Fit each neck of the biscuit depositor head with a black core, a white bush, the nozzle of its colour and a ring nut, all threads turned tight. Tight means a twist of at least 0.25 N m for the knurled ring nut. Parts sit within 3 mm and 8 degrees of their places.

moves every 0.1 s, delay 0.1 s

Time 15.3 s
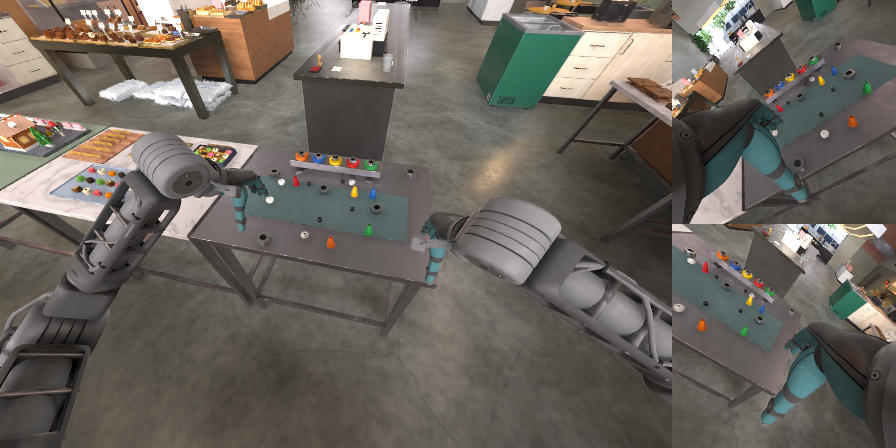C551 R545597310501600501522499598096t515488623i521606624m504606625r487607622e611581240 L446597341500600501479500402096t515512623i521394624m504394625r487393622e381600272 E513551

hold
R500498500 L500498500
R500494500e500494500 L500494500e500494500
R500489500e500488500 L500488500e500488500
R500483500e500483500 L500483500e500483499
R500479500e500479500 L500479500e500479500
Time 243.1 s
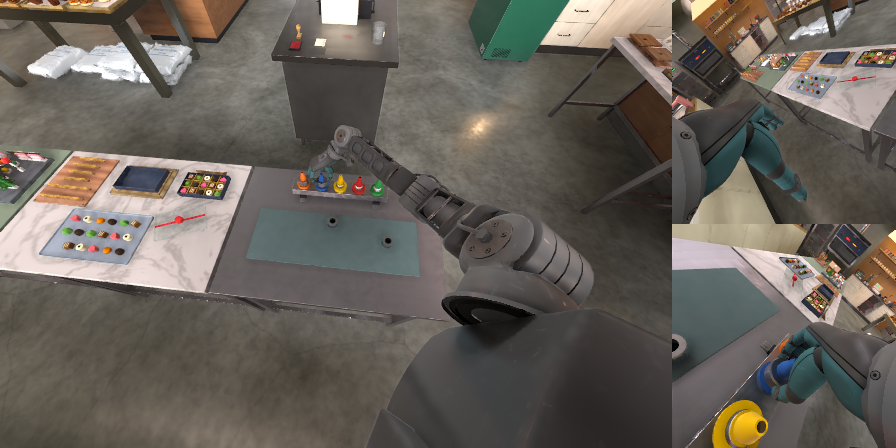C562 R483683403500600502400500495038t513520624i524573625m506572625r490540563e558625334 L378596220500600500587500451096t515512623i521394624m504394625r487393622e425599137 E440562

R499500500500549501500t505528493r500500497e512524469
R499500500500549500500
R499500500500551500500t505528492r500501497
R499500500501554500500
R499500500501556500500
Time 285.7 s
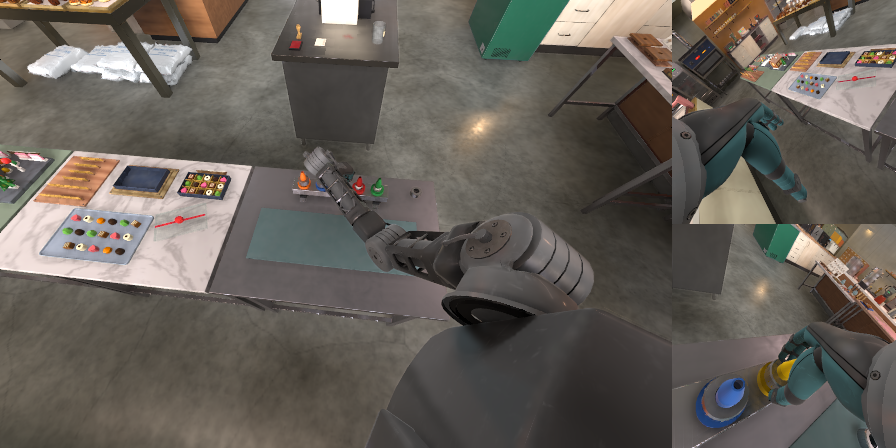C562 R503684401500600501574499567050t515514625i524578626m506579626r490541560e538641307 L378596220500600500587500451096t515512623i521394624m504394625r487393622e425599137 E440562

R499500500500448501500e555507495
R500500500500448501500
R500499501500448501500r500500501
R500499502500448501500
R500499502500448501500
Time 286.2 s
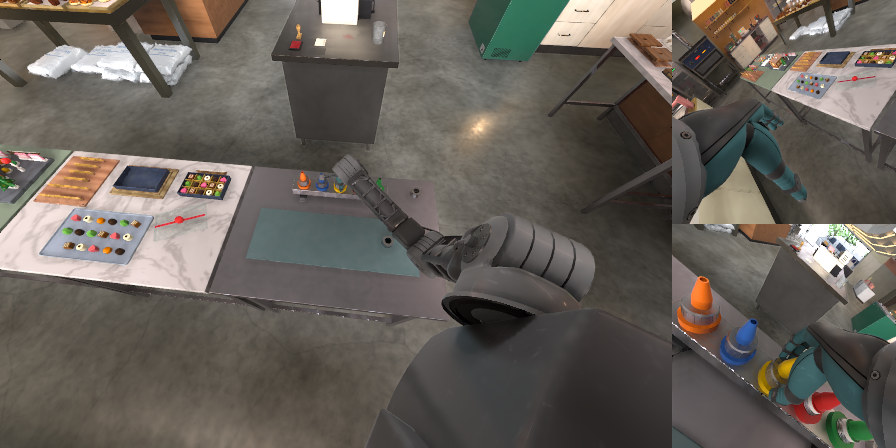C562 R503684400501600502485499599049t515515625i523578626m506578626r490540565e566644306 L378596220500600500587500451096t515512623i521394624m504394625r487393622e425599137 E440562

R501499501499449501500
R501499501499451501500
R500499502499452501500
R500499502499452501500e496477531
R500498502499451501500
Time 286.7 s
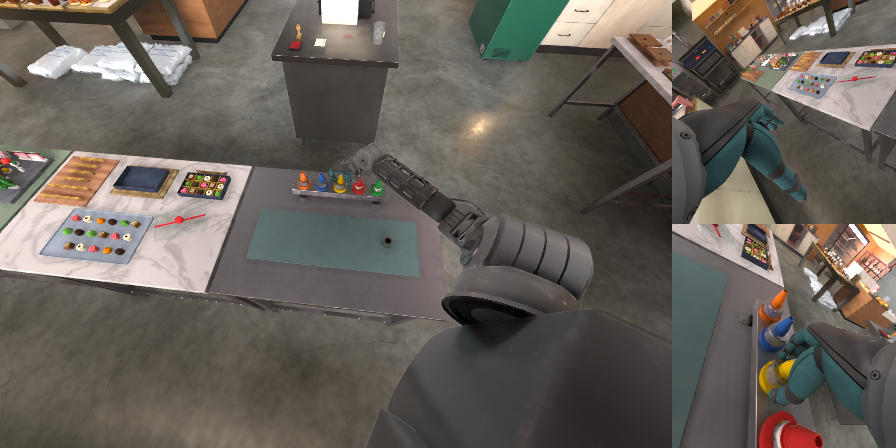C562 R502684400501600502411500546049t515515625i523578626m506578626r490540566e584630322 L378596220500600500587500451096t515512623i521394624m504394625r487393622e425599137 E440562

R499499501499450500500
R500499502500449500500
R500499501500449500500
R500498500499463500500
R500498500499483500500
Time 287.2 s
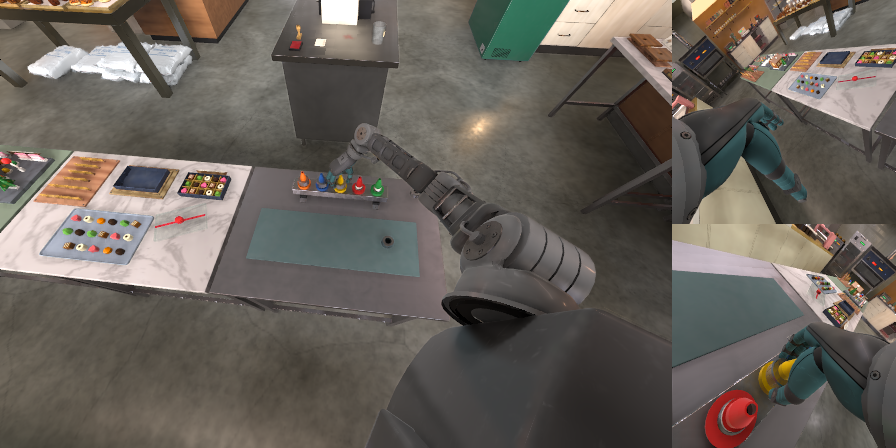C562 R503684400500600502410501457048t515515625i523578626m506578626r490540566e567619338 L378596220499600500587500451096t515512623i521394624m504394625r488393622e425599137 E440562

hold
hold
hold
hold
Rt500505500i500495500m500494500
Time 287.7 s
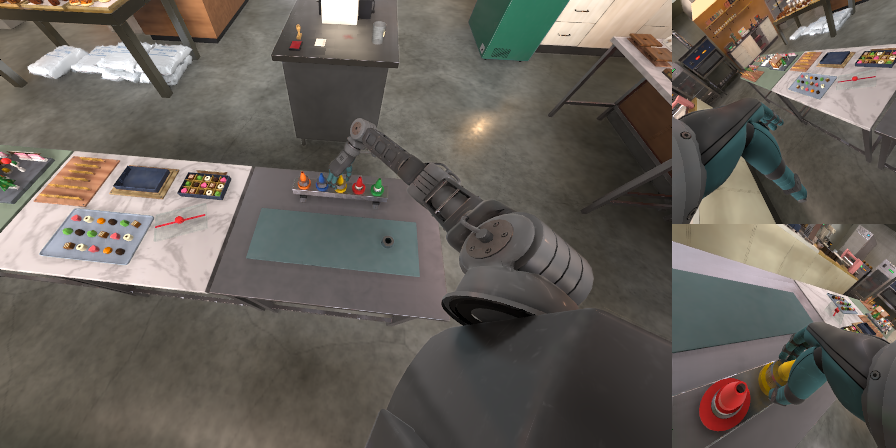C562 R503683400500600501417501444048t515515625i523578626m506578626r490540566e561617340 L378596220499600500587500451096t515512623i521394624m504394625r487393622e426599137 E440562

hold
R499501500500501500500t500505500i500495500m500494500
R500501500500502500500t499500500i500495500m500499499
R500500500500504500500i500495500
R500500500501509500500t500507499i500497500m500495499
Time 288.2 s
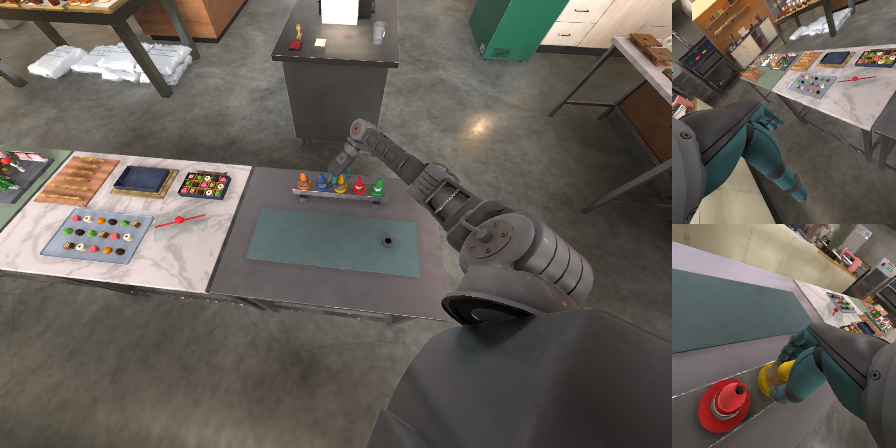C562 R503684400500600501417501445041t515518625i523573626m506574626r490540566e562617340 L378596220499600500587500451096t515512623i521394624m504394625r487393622e426599137 E440562

R501501501501525500500t502518496i499494498m500490497r500500498
R501501501500542500500t503522495i499492498m499489497r500500497
R501500501500550500500t502523494i499490497m499488496e542519471
R500500500500550501500t502525493i498488497m499486495r500500497e530525465
R500500500501549501500t502527493i498487497m500485495r500500497e519525465
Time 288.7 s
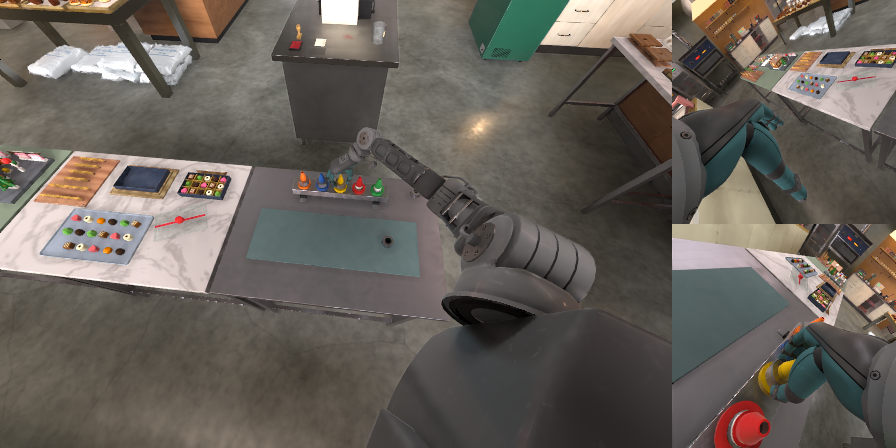C562 R502684400501600501400501496038t515520624i524572625m506573625r490540563e577624331 L378596220500600500587500451096t515512623i521394624m504394625r487393622e426599137 E440562

R500500500501549500500
R501500501500549500500r500500497e498523469
R501500501500550500500
R500500500501552500500r500501497
R501500500501553500500
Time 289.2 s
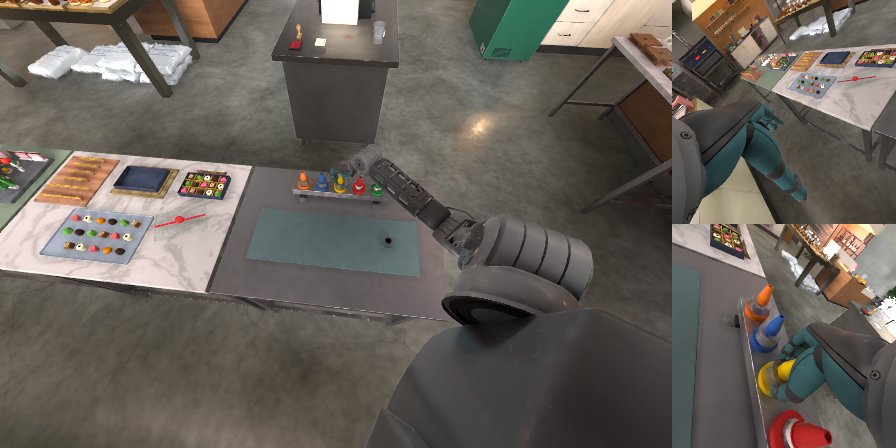C562 R502683400500600501436499577038t515520624i524572625m506573625r490540559e579637314 L378596220499600500587500451096t515512623i521394624m504394625r487393622e425599137 E440562

R501500501500554500500
R501500501500554499500t502526493i498486497r500501499
R501500500501554499500
R501500500501554499500e447494505
R501500500500554499500m500486496r499501499
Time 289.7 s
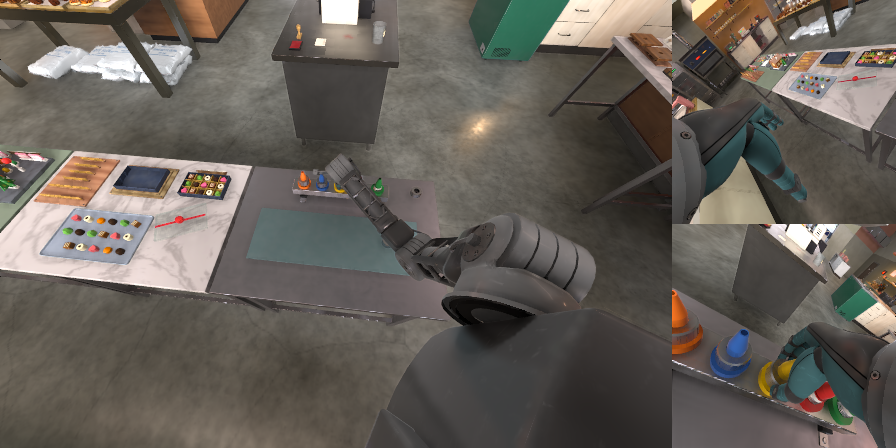C562 R503684401499600501530499595038t516520624i524572625m506573625r490542557e553645303 L378596220499600500587500451096t515512623i521394624m504394625r488393622e425599137 E440562

R502500500500554499500
R501500500501554499500
R501500500501554499500
R501500499500546499500
R501500499500525499500
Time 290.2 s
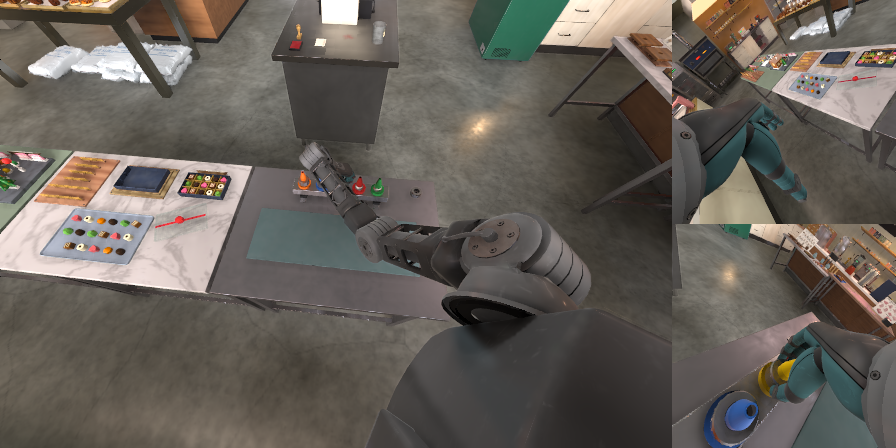C562 R503684401499600502597500525038t516519624i524572625m506572625r489543556e526633314 L378596220499600500587501451096t515512623i521394624m504394625r487393622e426599137 E440562

hold
hold
hold
R501500500t500517496i499492498m500492497
R501500500500498500500t500503500i500499500m500498500
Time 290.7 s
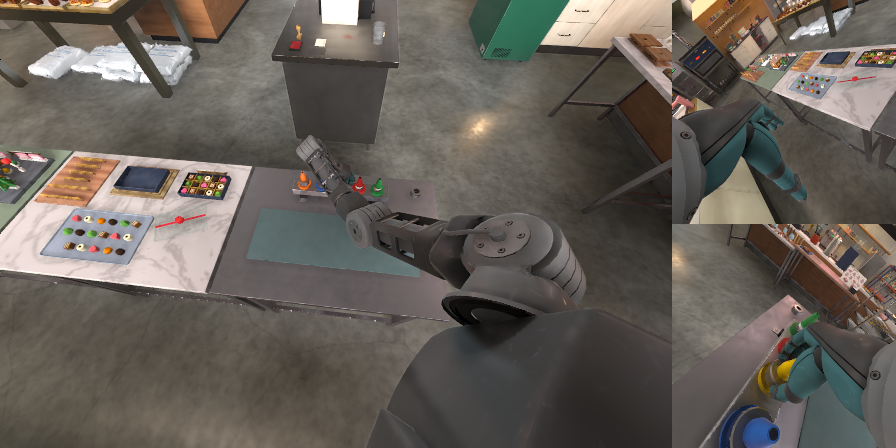C562 R503684401500600502600500503038t516519624i524572625m506572626r489543556e521627318 L378596220499600500587500451096t515512623i521394624m504394625r487393622e426599137 E440562

R501500500500493500500t500498500i500502500m500502500
R501500500500486500500t500497500i500504500m500504500
R500501500500471500500t499496500i500506500m500506500r500499502e524525481
R500501500500456500500m500505500r500499505
R501501499499449500500t499499500m500502500
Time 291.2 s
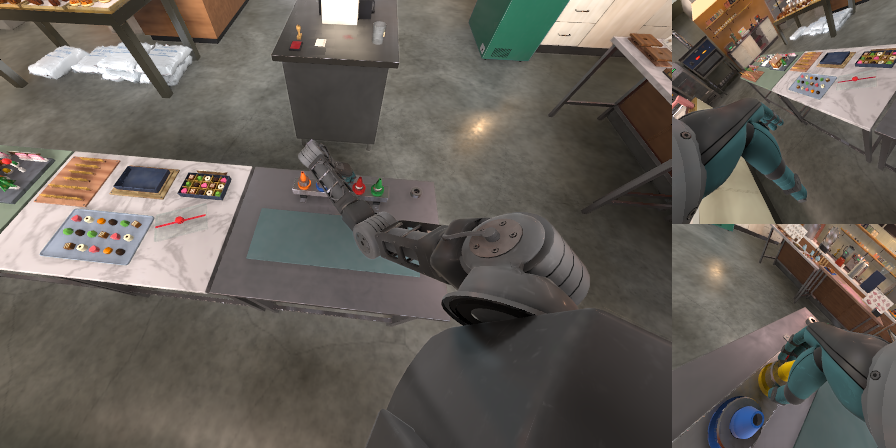C562 R503684401500600502594499534047t516515625i524577626m506577626r489542557e526633314 L378596220499600500587500451096t515512623i521394624m504394625r488393622e426599137 E440562

R500500500499447500500t499501500i499501500r501499505
R499499501500447500500r501499505
R500500500500448501500r500499505e556510491
R500500500500448501500r500499503
R501499501500448501500
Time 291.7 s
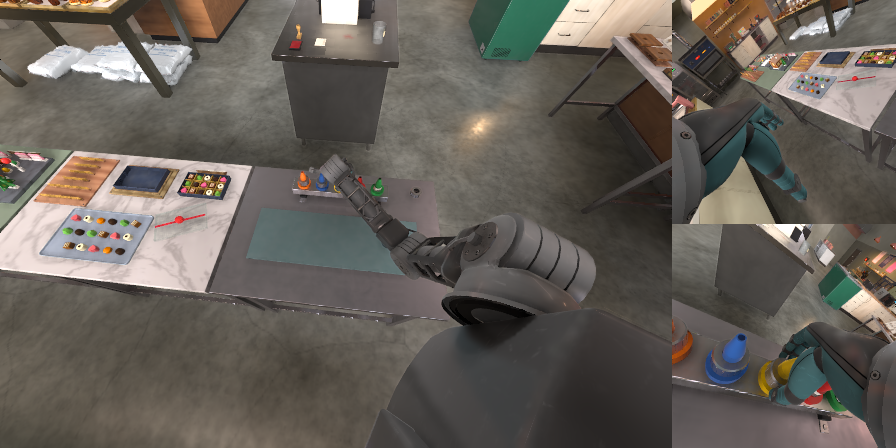C562 R503684400500600501524499597049t515515625i523578626m506578626r490541565e552645304 L378596220500600500587500451096t515512623i521394624m504394625r487393622e425599137 E440562

R500499502500448501500
R500499502500448501500
R501499502500449501500
R501499501499451501500
R501499501499452500500
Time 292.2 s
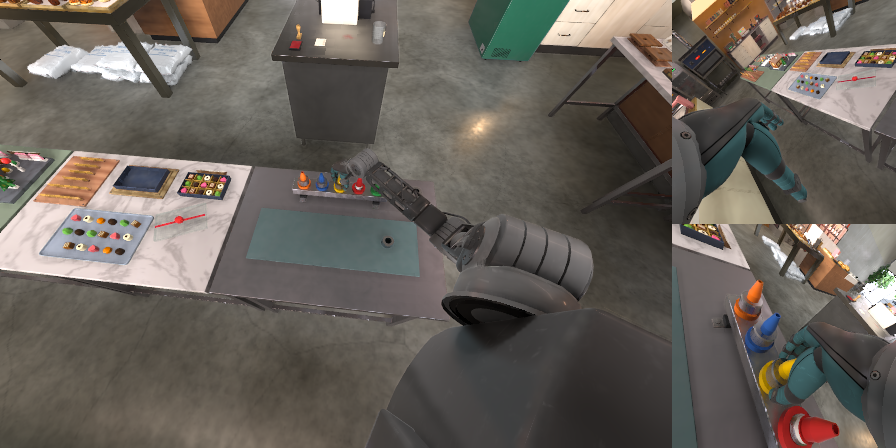C562 R502684400501600502433499574048t515515625i523578626m506578626r490540566e579638313 L378596220500600500587500451096t515512623i521394624m504394625r487393622e425599137 E440562

R501499502499452500500
R501499503499452501500e488480530
R500499502499451501500
R499500501499450501500
R500499502499449500500
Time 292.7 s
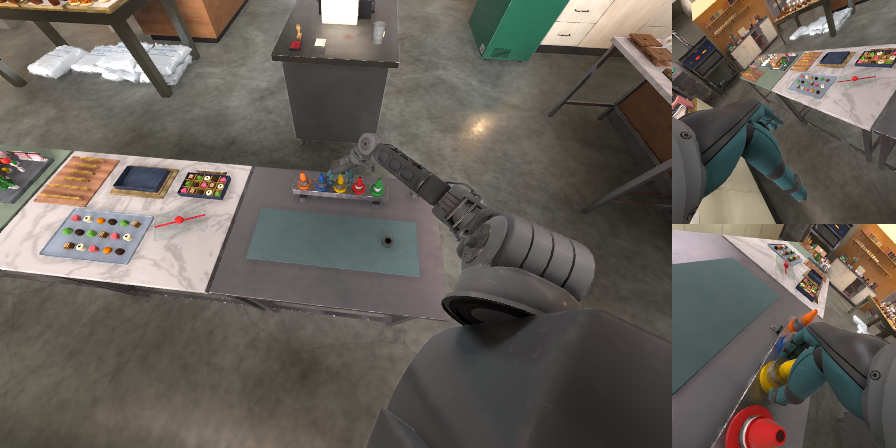C562 R503684400500600502400500493048t515515625i523578626m506578626r490540566e579625330 L378596220499600500587500451096t515512623i521394624m504394625r488393622e425599137 E440562

R500498501500461500500
R500498500500482500500
hold
R501500500
R499499501500500500500t500502500i500499500m500498500
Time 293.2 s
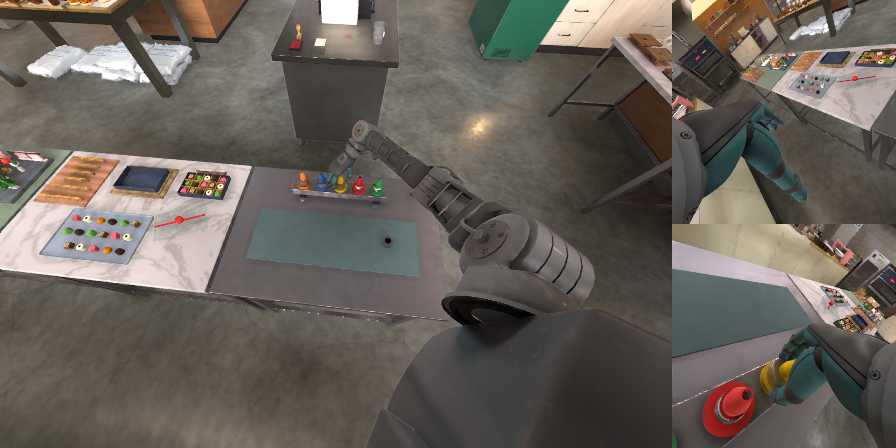C562 R503684400500600502413501451048t515515625i523578626m506578626r490540566e565619339 L378596220499600500587500451096t515512623i521394624m504394625r487393622e425599137 E440562

Rt500505500i500495500m500494500
R500501499t500505500
R500501499500501500500t500505500i500495500m500494500
R500501500500502500500t499500500i500495500m500500499
R500500500500503500500t500502500i500499500m500498499
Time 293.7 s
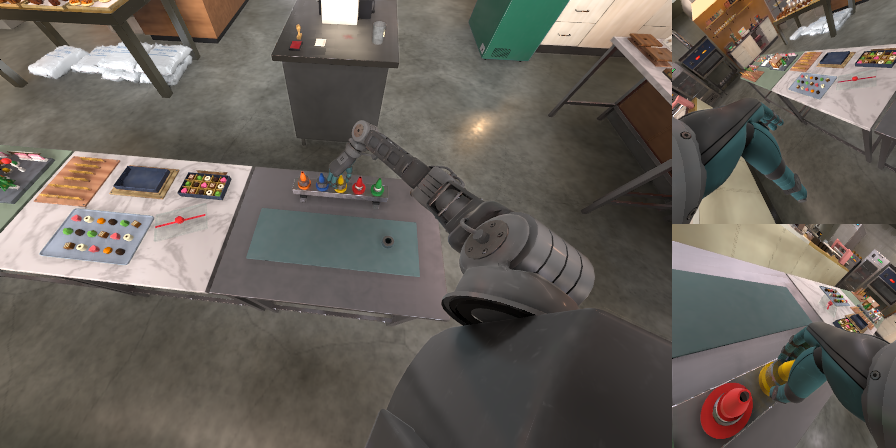C562 R503684400500600502412501452041t515518625i524574626m506574626r490540566e565619338 L378596220499600500587500451096t515512623i521394624m504394625r488393622e426599137 E440562

R500500500500505500500t501514497i499494498m500492497r500500499
R501501500500518500500t502525494i499490498m499487497r500500497
R500501501500536500500t502523495i499490498m499488497
R500501500500546500500t502523495i499489498r500500497
R500500500501548500500t502525493i498487497m500487496r500500497
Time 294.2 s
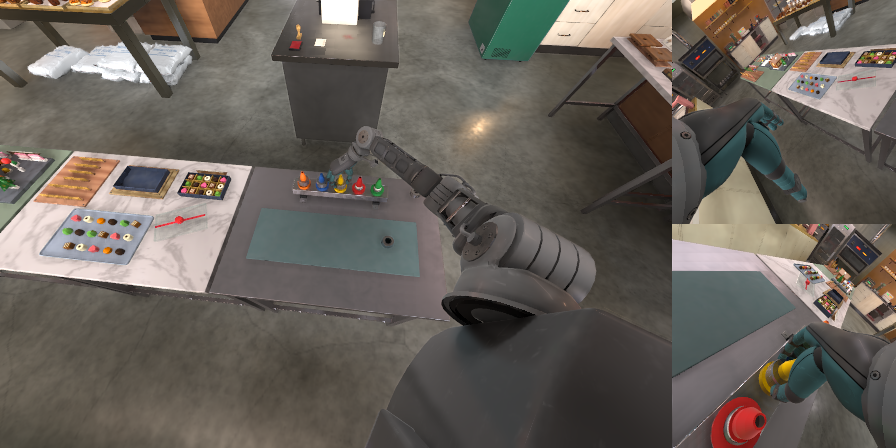C562 R503684400500600501401500487038t515520624i524573625m506573625r490540563e573622334 L378596220500600500587500451096t515512623i521394624m504394625r487393622e425599137 E440562

R500500501501547500500t503529491i498485496m500485495e526514474
R500500501500545501500t503530491m500484495r500500497
R500500501500545501500r500501497e503520474
R500500501500546500500
R500500501501548500500
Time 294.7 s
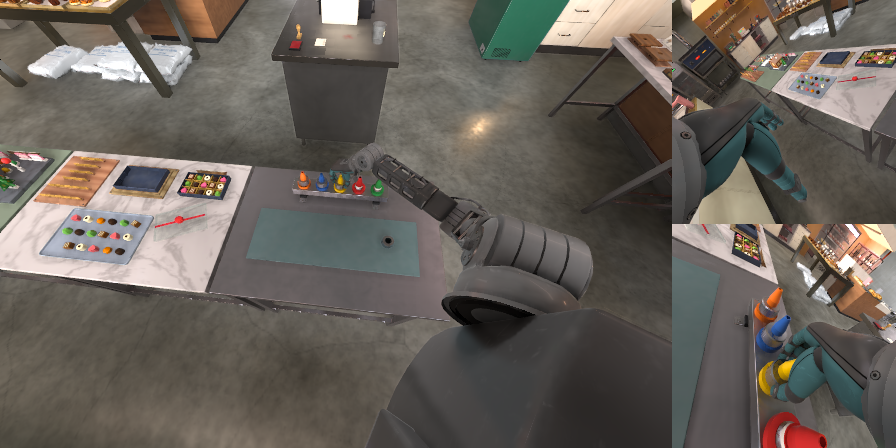C562 R502684400500600501425499566037t515520624i524572625m506573625r490541558e584630321 L378596220499600500587500451096t515512623i521394624m504394625r487393622e425599137 E440562

R501500501501549500500r500501498
R501500501500550500500
R501500501500551500500
R501500501501551499500r500501499
R501500501501551499500
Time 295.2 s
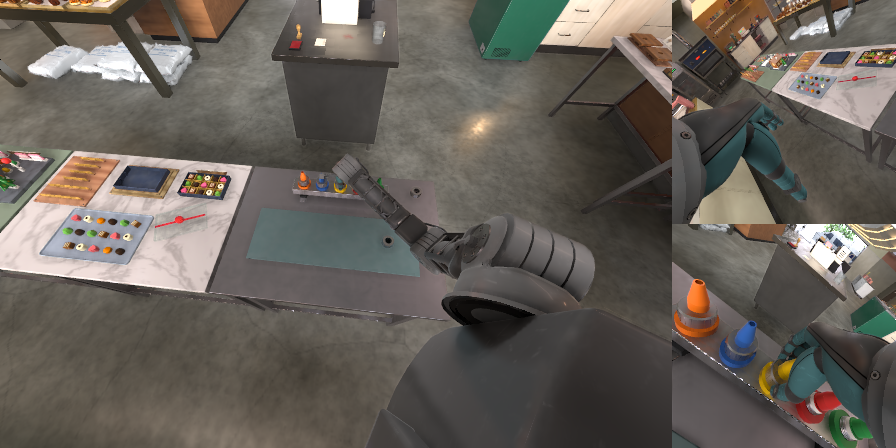C562 R502684401499600501508499600037t515520624i524572625m506573625r490542556e566643308 L378596220499600500587500451096t515512623i521394624m504394625r487393622e425599137 E440562

R502500501500550499500
R502500500500546499500
R502500500501542499500
R502500500501535499500
R502500499500529499500
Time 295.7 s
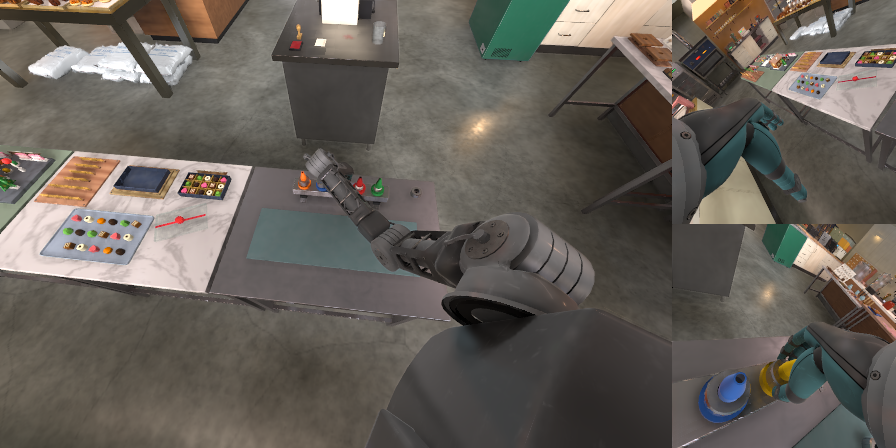C562 R503684401499600502580500560037t511520624i525572625m506573625r490543556e539641309 L378596220499600500587501451096t515512623i521394624m504394625r487393622e426599137 E440562

R502500499500523499500t510530491
R502500500500519500500
R502500500500517500500t514530491
R502500500500515500500
R501499501500513500500t516530491i496485497
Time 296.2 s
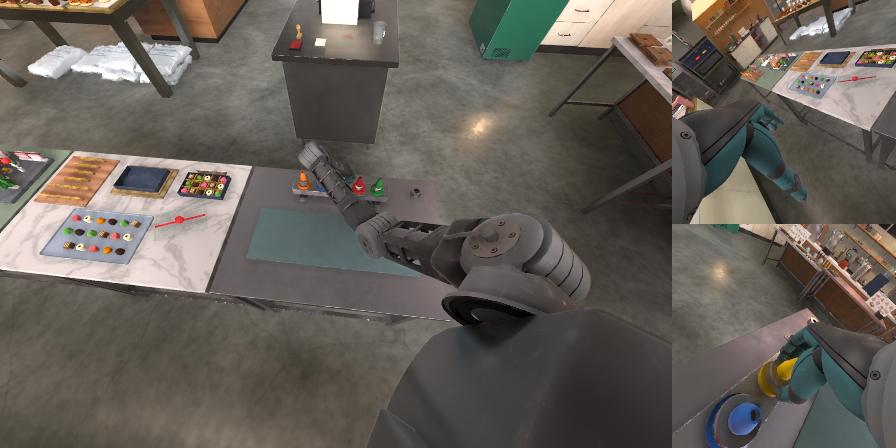C562 R503684400500600502597500526036t508521624i525572625m506572625r490543556e528634314 L378596220499600500587500451096t515512623i521394624m504394625r487393622e425599137 E440562

R501499502500512500500
R501499502500512500500t519531491i496484496m500487496
R501499502500510500500
R500499504501506500500
Rt520530490m499489496
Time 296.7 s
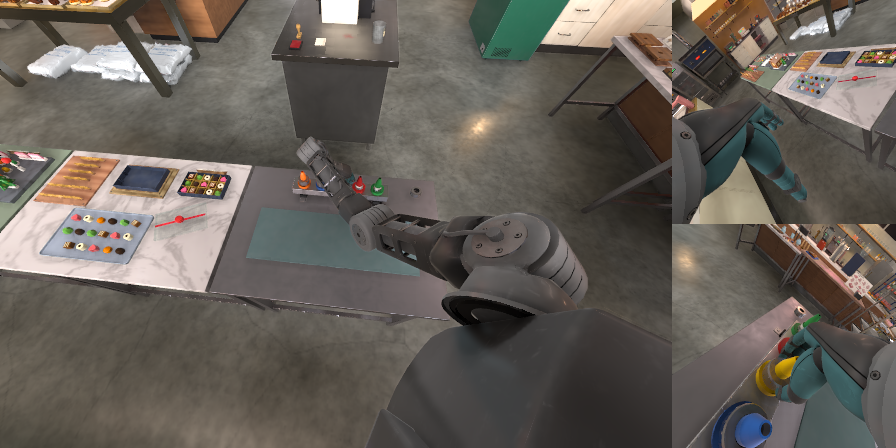C562 R504684400500600501600500508034t508521624i524572625m507569625r490543556e523629318 L378596220499600500587500451096t515512623i521394624m504394625r488393622e425599138 E440562

hold
Rt521531490
Rt516523494i497487497m500492497
Rt506508499i499495499m500497499
Rt500499500i500501500m500501500
Rt500497500i500503500m500503500
Rt502495500i500505500m500505500
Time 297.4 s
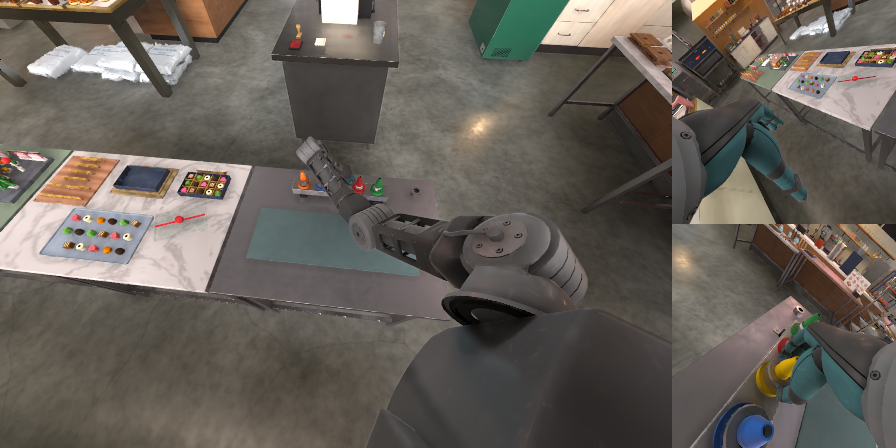C562 R504684400500600501600500506037t505520623i524573625m506570625r490543556e523629318 L378596220499600500587500451096t515512623i521394624m504394625r487393622e425599138 E440562

R500499503t507489501i500512500m500513500r500498504
Rt509490501i500508500m500512500r500497506
Rt507494501m500508500r500498508
Rt503500500m500502500
Rr500500504
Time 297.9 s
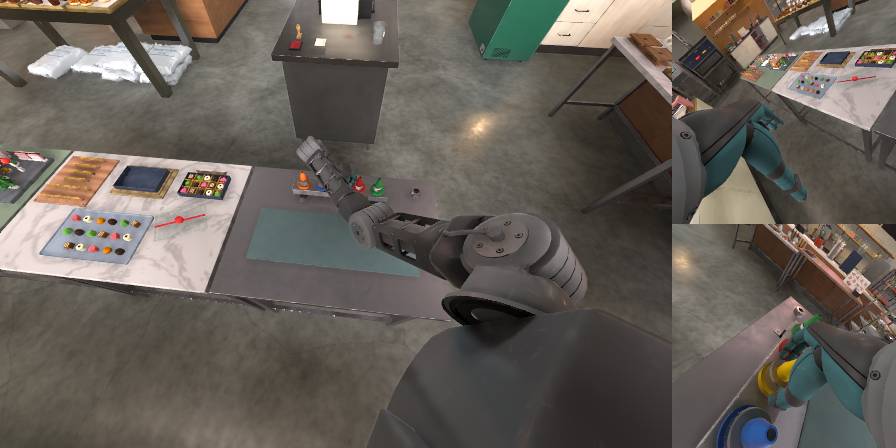C562 R504684401500600502600500506060t514509624i524583625m506584625r490540563e523629318 L378596220499600500587500451096t515512623i521394624m504394625r487393622e425599137 E440562

Rt500502500m500499500
Rr500500502
R500498500
R500493500
R500486500
R501475498500498500500
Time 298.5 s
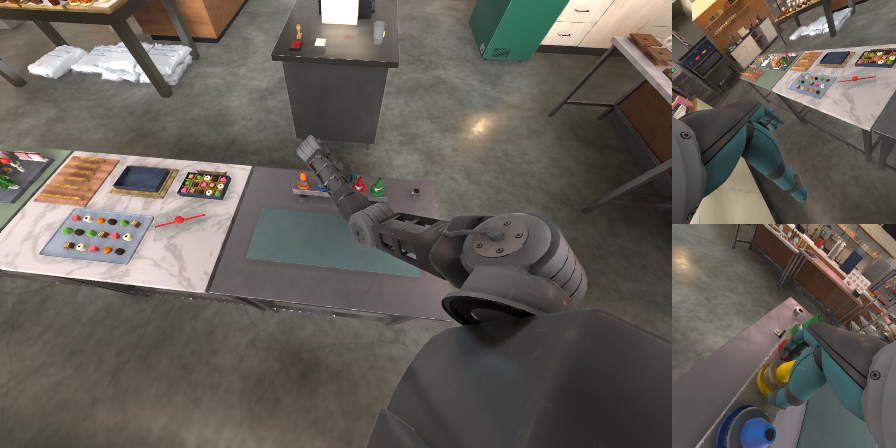C562 R504683401500600502600500506057t515511624i524583625m506583625r490540566e523629318 L378596220499600500587500451096t515512623i521394624m504394625r487393622e425599137 E440562

R504466496500494500500
R510468488499485500500e522521484
R517476479499476500500e536530475
R522486471499470500500e547533467
R524494468499468500500e553529464
